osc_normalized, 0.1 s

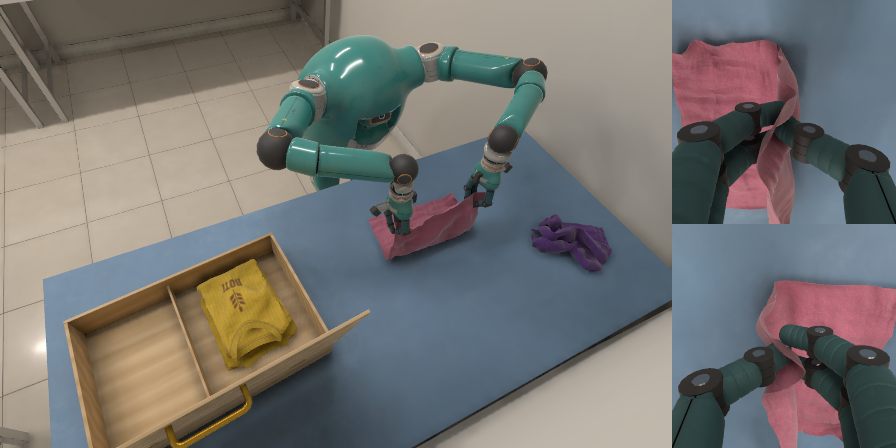R 526 -172 138, 11 8 -99, -99 11 -10, 0, tips 0 -2 142, 12 5 145, -12 3 144. L 557 89 139, 10 -4 -99, 99 -11 11, 0, tips 0 2 141, 12 -4 144, -12 -5 145. Base. Camera 946 -669 1030, -48 32 -82, 49 87 5

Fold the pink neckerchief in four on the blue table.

[-0.059, 0.021, -0.023, 0.000, 0.000, 0.000, 1.00, 0.000, 0.000, 0.000, 0.000, 0.000, 0.000, 0.000, 0.000, 0.000, -0.047, 0.016, -0.026, 0.000, -0.004, -0.007, 1.00, 0.000, 0.000, 0.000, 0.000, 0.000, 0.000, 0.000, 0.000, 0.000, 0.000, 0.000, 0.000]
